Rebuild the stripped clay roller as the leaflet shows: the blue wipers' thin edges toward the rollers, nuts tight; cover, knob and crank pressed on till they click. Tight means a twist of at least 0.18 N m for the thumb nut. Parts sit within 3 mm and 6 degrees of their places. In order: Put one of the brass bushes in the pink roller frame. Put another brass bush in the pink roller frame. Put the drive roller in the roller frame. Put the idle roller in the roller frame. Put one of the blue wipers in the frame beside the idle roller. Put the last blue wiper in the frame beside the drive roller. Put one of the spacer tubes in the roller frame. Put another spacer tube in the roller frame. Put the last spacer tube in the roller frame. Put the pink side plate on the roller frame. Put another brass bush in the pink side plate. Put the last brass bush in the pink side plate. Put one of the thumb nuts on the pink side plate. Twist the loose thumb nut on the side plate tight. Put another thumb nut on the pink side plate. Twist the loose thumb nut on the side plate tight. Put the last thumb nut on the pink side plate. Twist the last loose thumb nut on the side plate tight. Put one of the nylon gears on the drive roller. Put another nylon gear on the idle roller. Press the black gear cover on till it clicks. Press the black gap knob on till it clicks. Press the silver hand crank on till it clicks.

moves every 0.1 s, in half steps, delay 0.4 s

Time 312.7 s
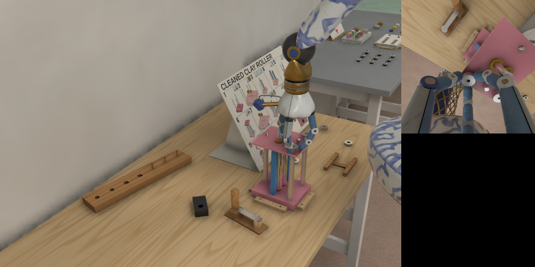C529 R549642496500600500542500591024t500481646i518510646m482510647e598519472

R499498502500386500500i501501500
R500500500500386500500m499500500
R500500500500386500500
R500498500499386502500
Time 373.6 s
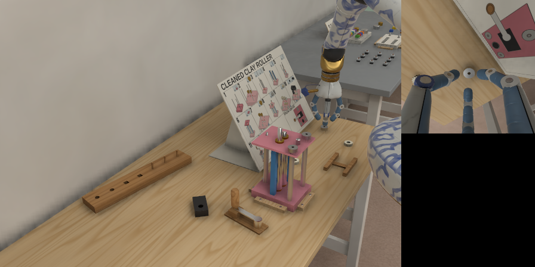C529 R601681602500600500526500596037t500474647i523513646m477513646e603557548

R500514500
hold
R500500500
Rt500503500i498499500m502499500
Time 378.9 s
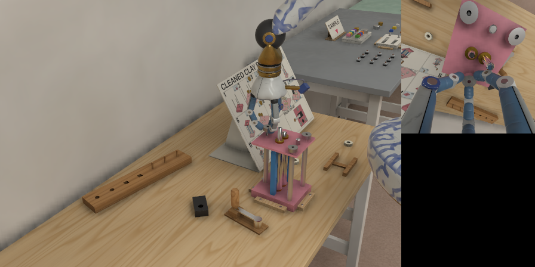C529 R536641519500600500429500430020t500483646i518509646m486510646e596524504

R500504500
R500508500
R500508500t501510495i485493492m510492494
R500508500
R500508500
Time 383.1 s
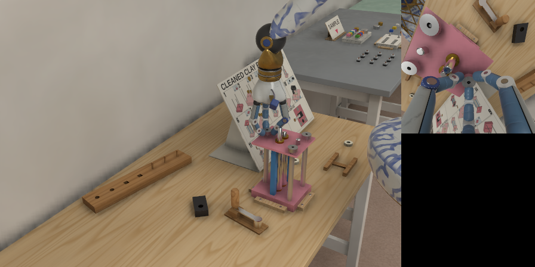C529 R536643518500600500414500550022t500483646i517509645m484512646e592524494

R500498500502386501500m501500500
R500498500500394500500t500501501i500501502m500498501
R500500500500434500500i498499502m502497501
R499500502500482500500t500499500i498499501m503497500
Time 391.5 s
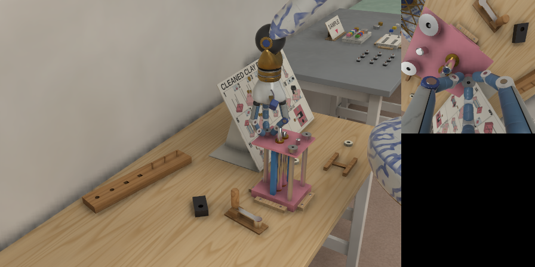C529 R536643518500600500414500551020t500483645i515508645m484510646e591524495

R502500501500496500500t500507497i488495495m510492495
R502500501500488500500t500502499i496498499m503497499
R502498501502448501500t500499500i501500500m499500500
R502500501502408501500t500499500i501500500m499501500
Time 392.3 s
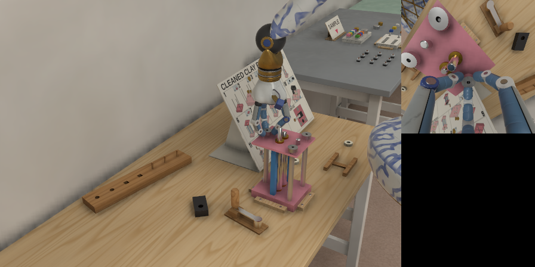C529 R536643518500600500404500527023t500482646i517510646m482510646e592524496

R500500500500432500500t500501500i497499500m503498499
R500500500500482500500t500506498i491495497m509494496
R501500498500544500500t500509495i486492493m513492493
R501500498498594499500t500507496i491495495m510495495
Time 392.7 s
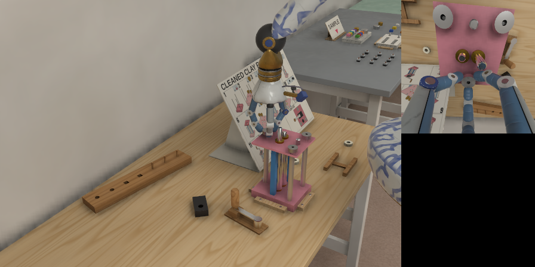C529 R536643518500600500416500446024t500481646i517509646m481511646e594524501

R500500500498614499500t500507497i491496495m510494495
R500500500498616499500t500508497i489495495m512493494
R501500498500616500500t500509496i487494493m513491493
R500500500500608500500t500507497i489495495m510493495
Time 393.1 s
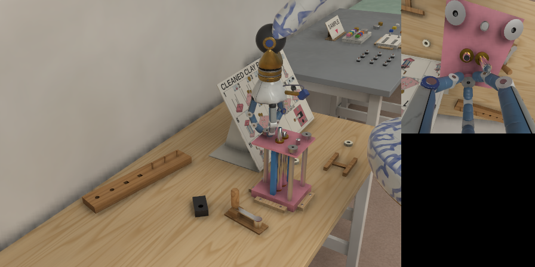C529 R536643518500600500409500459020t500483645i515508646m483510646e594525501

R502500501500566500500t500502499i496498499m503498499
R502498501500512500500t500499500i501500500m499500500
R502498501500454500500t500498500i501501500m498501500
R502500501500408500500
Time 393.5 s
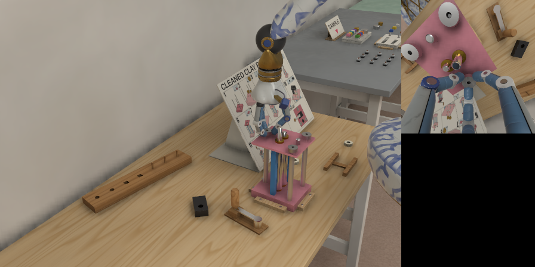C529 R536643518500600500406500534020t500484645i516508646m484510646e592524497

R500500500500388500500
R500500500502386501500e507500522
R500498500502388501500
R500498500500396500500t500500501i501501500m500499501
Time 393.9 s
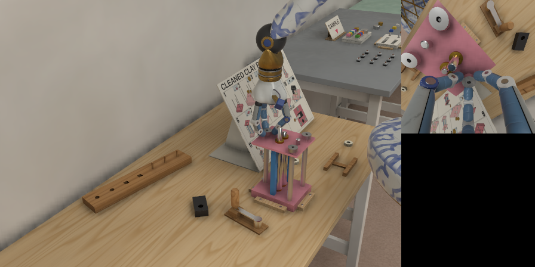C529 R536643518500600500404500528024t500482645i518510646m482511646e592524496

R500500500500432500500t500501500i497498499m503498499
R500500500500482500500t500506498i490495496m509494496
R500500500500544500500t500511495i484491492m515491492
R500500500500592500500t500507497i490495495m510494495
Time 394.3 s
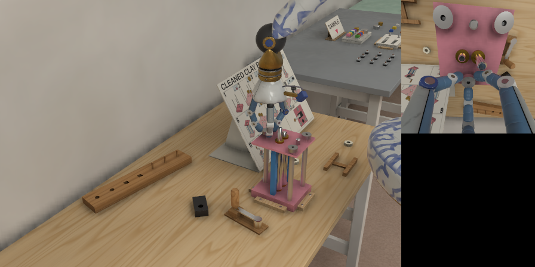C529 R536643518500600500416500446025t500481645i518510646m481511646e594524501

R500500500500614500500i490495495m510494495
R500500500498616499500t500508496i488495494m511493494
R500500500498616499500t500509496i486494493m512491493
R502500501500608500500t500507497i489495495m510493495
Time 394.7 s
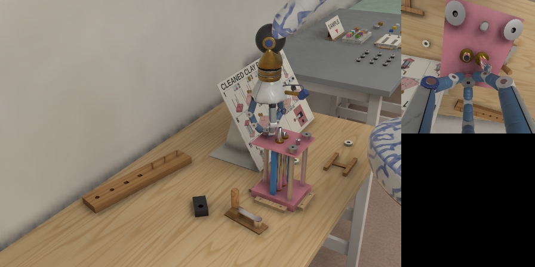C529 R536643518500600500414500450020t500483645i516508645m483510645e594525503

R502500501500566500500t500502499i496498498m503498499
R502500501500512500500t500499500i501500500m499500500
R502500501500454500500t500498500i501501500m498500500
R502500501500408500500t500499500
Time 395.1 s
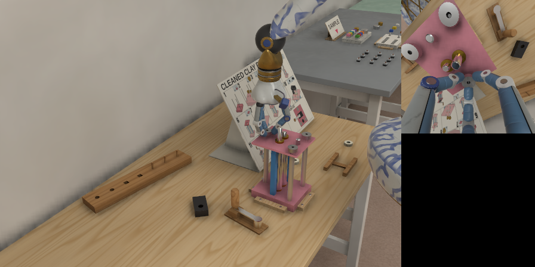C529 R536643518500600500406500533020t500483645i516508645m484510645e592524497

R502498501502390501500e507500522
R500498500502386501500
R498500499502386501500m501500500
R500500500500394500500t500500501i499500500m498501501
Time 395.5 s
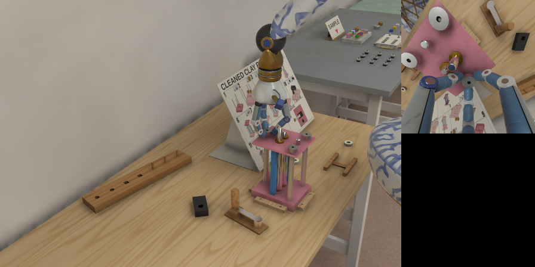C529 R536643518500600500404500528024t500482645i518509646m482511645e592524496

R500498500500434500500i498500499m501499500
R500498500500482500500t500505498i492496497m507496497
R500500500500542500500t500511495i486492493m515492493
R500502500498592499500t500511495i485492493m515492493
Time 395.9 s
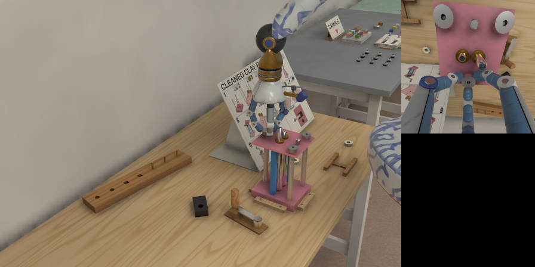C529 R536643518500600500416500445024t500482645i518509646m481511645e594524502

R501500498498614499500
R500500500500618500500i485495493m513491493
R500500500500616500500
R500500500498608499500
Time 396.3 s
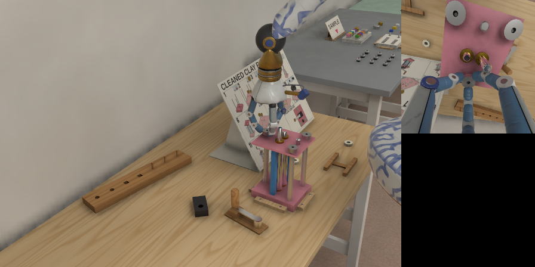C529 R536643518500600500414500449020t500483645i516507645m483510645e594525503

R502500501498568499500i484495493
R502500501
hold
hold
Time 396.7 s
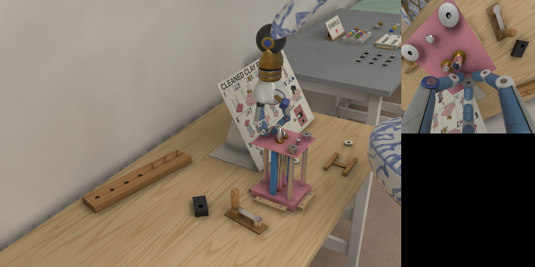C529 R536643518500600500406500534020t500484645i516507645m483510645e592524497

Rt500504498i492498496m506495497
R502500501501488498500t500501500i499500500m501500500
R502500501502448501500t500499500i501500500m499500500e501500506
R502500501502408501500t500499500i501500500m499501500
R502500501500390500500
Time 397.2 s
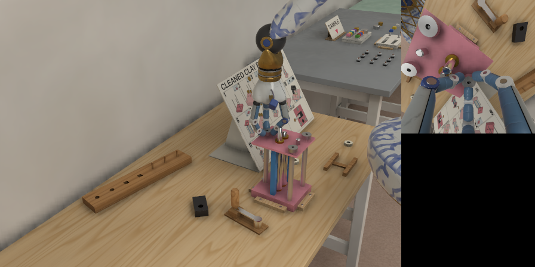C529 R536643518500600499415500552020t500484645i516507645m483510645e592524495

R499500502500386500500
R499500502502386501500
R500498500502394501500t500498501i498501501m500499501
R500498500500434500500i500502501m502498501
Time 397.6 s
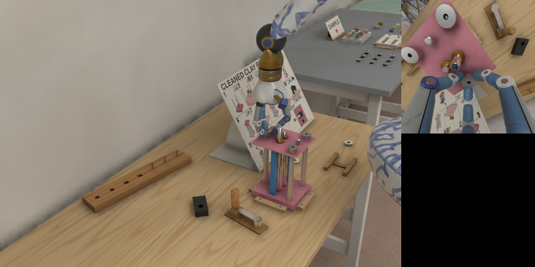C529 R536643518500600500402500518023t500482646i518508646m481511646e592524496

R500500500500482500500
R501502498500544500500i499500500m501500500
R501500498498592499500t500505498i493496497m506497497
R500500500498612499500t500510496i487493494m512493494
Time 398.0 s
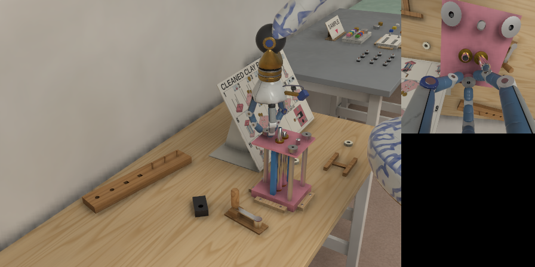C529 R536643519500600500422500438024t500482646i518508646m481511646e595524503

R500500500498616499500t500512494i484491491m515490491
R500500500500618500500
R500500500500610500500t500507496i488494494m510492494e488500464
R502500501500566500500t500502500i496498499m503497499
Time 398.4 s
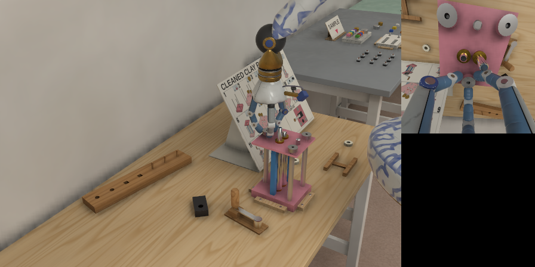C529 R536643518500600500409500459024t500481646i517509646m482511647e594524502

R502500501500512500500t500499500i500501500m499500500
R502498501500452500500t500499500i501501500m498501500
R502500501500408500500t500499500i501501500
R502500501502390501500t500499500
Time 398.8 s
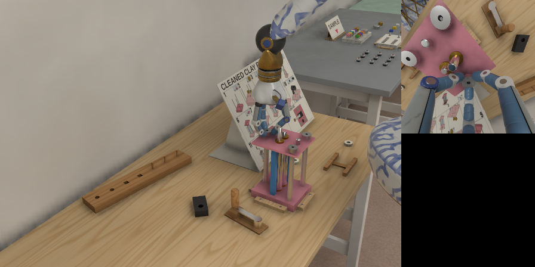C529 R536643518500600500410500543020t500483645i516507646m484511645e591524495

R500498500502386501500
R500498500500388500500
R500500500500394500500t500500501i497500500m500498501
R500500500500432500500i497499499m501498500
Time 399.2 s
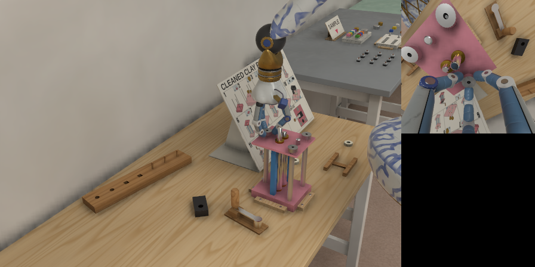C529 R536643518500600499402500518024t500482645i518510646m482512646e592524497

R500500500500482500500t500504498i492496496m506495497
R500500500500544500500t500509496i487493493m512492494
R500500500500592500500t500511494i485491491m515491492
R500500500500612500500t500510496i485493492
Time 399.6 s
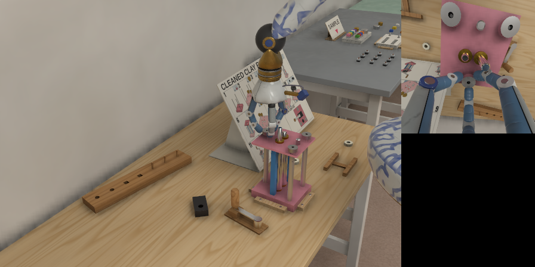C529 R536643518500600500425500433024t500481646i517509646m481512646e595525504

R500500500498616499500t500509496m513491493
R502498501498618499500
R502500501500610500500t500507497i488495495m509493495e490500465
R502500501500566500500t500502499i496498498m503498498
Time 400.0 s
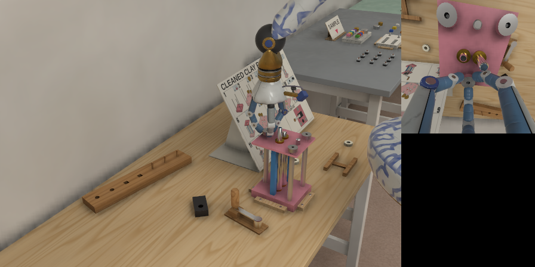C529 R536643518500600500409500459020t500483645i515508645m483510645e594525502

R502498501500512500500t500499500i500500499m499500500
R502500501500452500500t500499500i501500500m499500500
R502500501502408501500
R502498501502390501500
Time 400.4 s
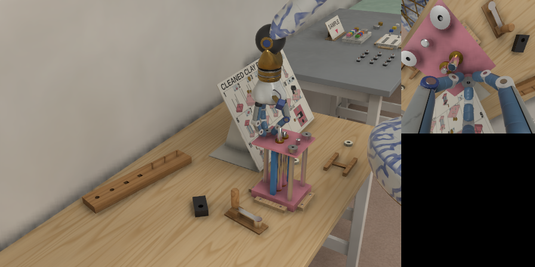C529 R536643518500600500410500543020t500483645i516508645m484511645e591524495

R500498500500386500500i498499499
R500500500500386500500
R500500500502394501500t500500501i500501500m498501501
R500500500502432501500t500502500i496498499m504498499
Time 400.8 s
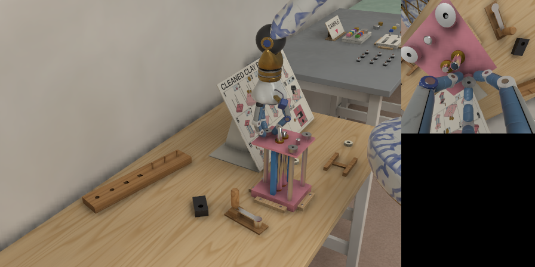C529 R536643518500600500402500518024t500482645i518509646m482511645e592524497

R500500500500482500500t500506498i490494496m510494496
R500500500498544499500t500511495i485491492m515491492
R501500498498594499500m514492493
R501500498500614500500i486494492
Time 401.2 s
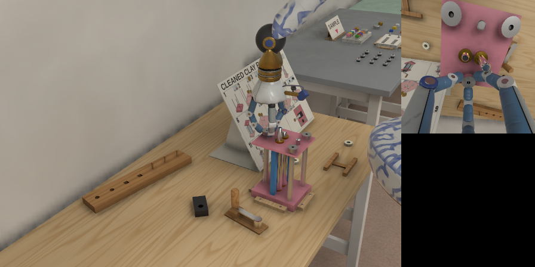C529 R536643519500600500422500438024t500482645i517510646m481511646e595525503

R500500500500616500500i486494493
R500500500498616499500e487500465
R502500501498608499500m512491494
R502500501500566500500
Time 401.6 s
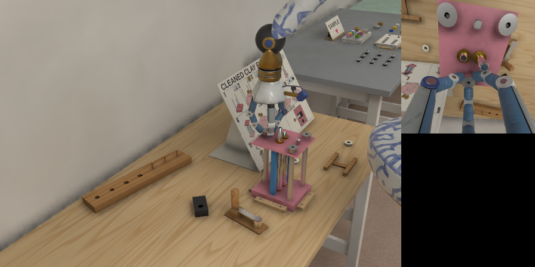C529 R536643518500600500405500470020t500484645i516507645m483511645e593524500

R502500501500524500500
Ri485495493m511490494
hold
Rt500506497i488496495m508493496
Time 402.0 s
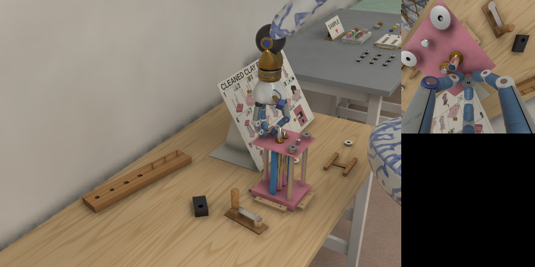C529 R536643518500600499410500543020t500484645i516508645m484511645e591524495

R502500501500496500500t500502499i496498499m503498499
R502500501500486500500t500499500i501500500m500501500
R502500501500448500500t500499500i501500500m499501500
R500500500502408501500
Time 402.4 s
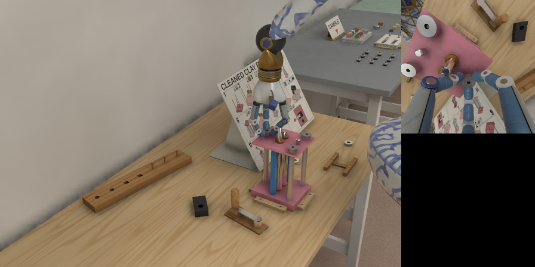C529 R536643518499600500415500553020t500484645i516508645m484510645e591524494

R500500500502388501500
R500498500500386500500
R500498500500386500500
R499500502502394501500t500498501i498500501m498500501
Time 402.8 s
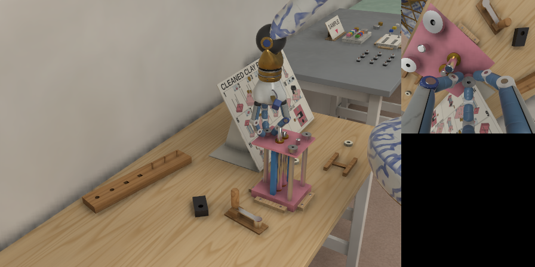C529 R536643518500600500407500537023t500482645i518509646m482511646e592524495

R500500500502432501500t500501500i496500499m502498499
R500500500500482500500t500506497i490496495m509494496
R500500500498544499500t500512495i485492492m515491493
R500500500498592499500t500507497i491495495m509494496
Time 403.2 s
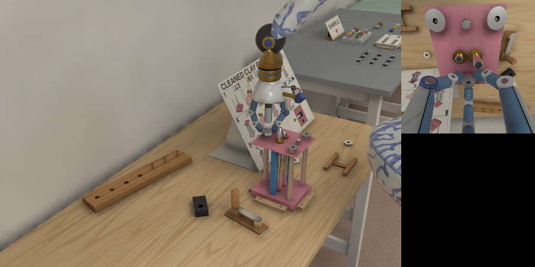C529 R536643518500600500411500454024t500482646i518509646m482512646e594525502

R500498500500614500500t500507497i490495495m509494495
R500500500500618500500t500508497i489495495m510492495e486498462
R500500500498616499500t500509496i487494493m512491493
R500500500498608499500t500507497i489496495m509493495
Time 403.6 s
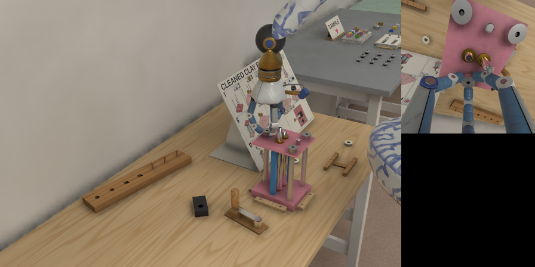C529 R536643518500600499419500441021t500482645i515508645m483511645e594525503

R502500501500566500500t500502499i496499499m503497499
R502500501500512500500t500499500i500501500m499500500
R502500501500452500500t500499500i501501500m499501500
R502500501502408501500m499500500
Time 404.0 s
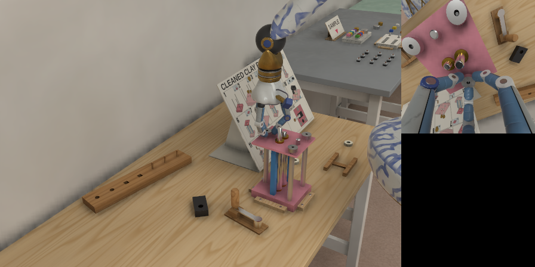C529 R536643518500600499403500524020t500483645i516507645m483511645e592524496

R500498500502390501500
R500498500502386501500i499498499
R500500500500386500500
R500500500500394500500t500500501i499500501m500499501
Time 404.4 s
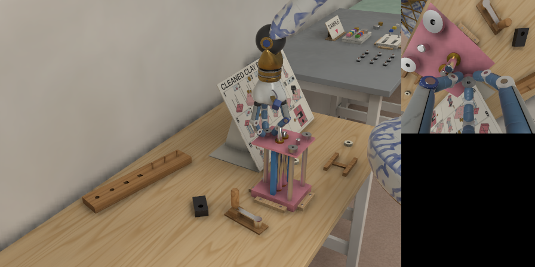C529 R536643518500600499407500536023t500482646i517509646m482511645e592524496

R500500500500434500500i499501500m500499500
R500498500500482500500t500505498i493498497m507495497
R500500500500544500500t500511495i486493493m514492493
R500500500500594500500t500512494i485492492m515491492
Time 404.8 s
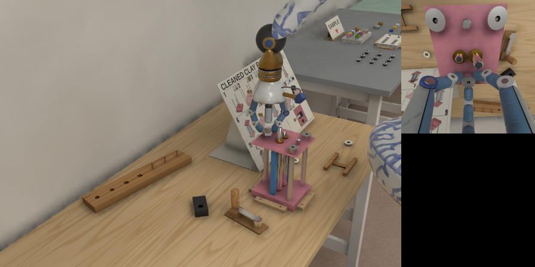C529 R536643518500600500411500454024t500481646i518508646m482511646e594525502

R500500500500612500500e488498464
R500500500498616499500
R500500500498616499500m513491493
R500500500500608500500t500507497i489495495m510493495
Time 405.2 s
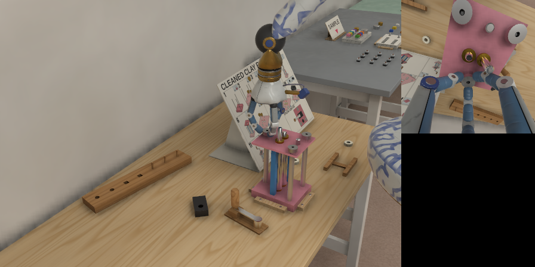C529 R536643518500600500419500441021t500483646i516508645m483510645e594525504

R500500500501566498500t500503499i496498499m503498499
R502500501500514500500t500499500i500501500m499500500
R502500501500454500500t500499500i501501500m499501500
R502500501500408500500m499500500
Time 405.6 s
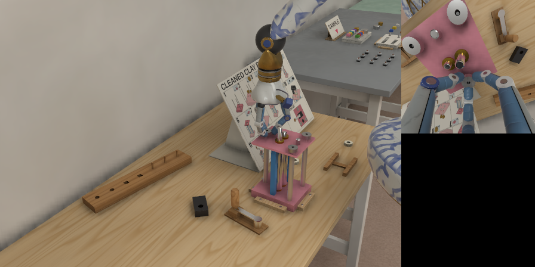C529 R536643518500600499403500523020t500483645i515508645m484510645e592525497

R500500500500388500500
R500498500502386501500i499498499
R500498500502388501500
R500500500500396500500t500498501i501501501m498501501
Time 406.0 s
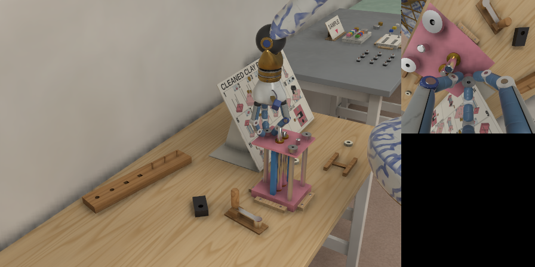C529 R536643518500600500407500537023t500482646i517510646m482511646e592524495

R500500500500432500500t500503499i496498499m505498498
R500500500500480500500t500508497i490495496m511494496
R500500500500544500500t500512494i485492492m516491492
R500500500500594500500t500511495e491496470
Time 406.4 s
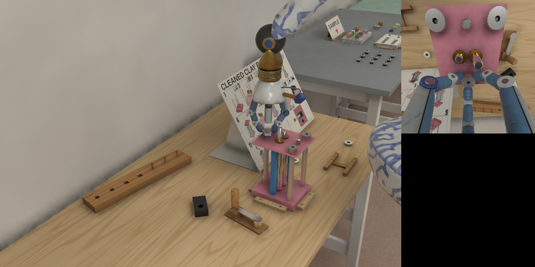C529 R536643518500600500416500446024t500481646i517509645m481511646e594525504

R500500500498614499500m513491493
R500500500498616499500
R500500500500614500500i486494493
R501500498500608500500m511490493
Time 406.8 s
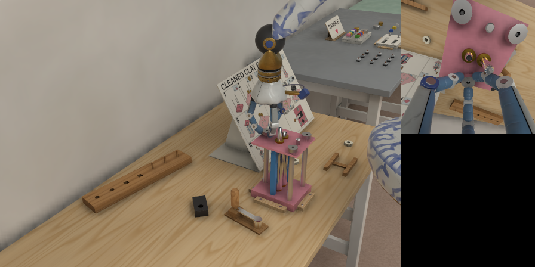C529 R536643518500600500419500441020t500483645i516508645m484510645e594525503

R500500500500568500500
R502500501
hold
hold
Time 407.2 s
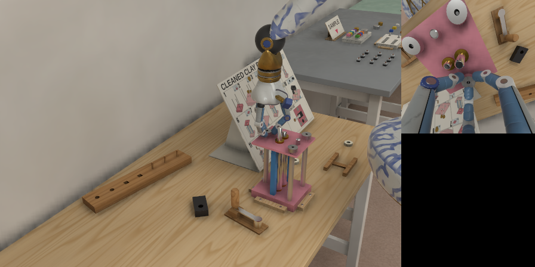C529 R536643518500600500403500524020t500483645i516508645m484511645e592525497

R502500501500498500500t500505498i493497497m506495497
R502498501500488500500t500501500i499500500m501500500
R502498501500448500500t500499500i501500500m499500500
R502500501500408500500m499500500
R500500500500390500500i500499499
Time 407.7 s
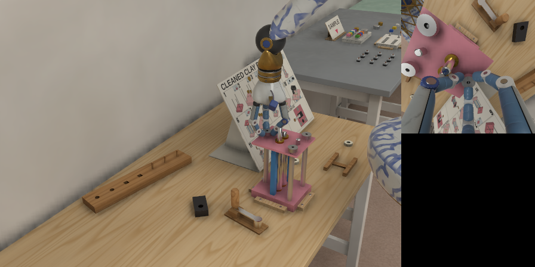C529 R536643518500600500414500552020t500483645i516508645m484510645e591525494

R498500499502388501500e507500522
R500498500502386501500
R500498500500394500500t500499500i499500500
R500500500500432500500t500505498i493497498m508496497
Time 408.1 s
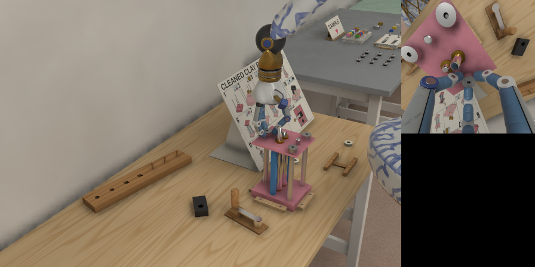C529 R536643518500600500401500517024t500482646i518510646m482510646e592524498

R500500500500482500500t500510496i487494494m513492494
R501500498500544500500t500509496
R500500500498594499500m512494494
R500500500498614499500t500509496i489494494m513493494
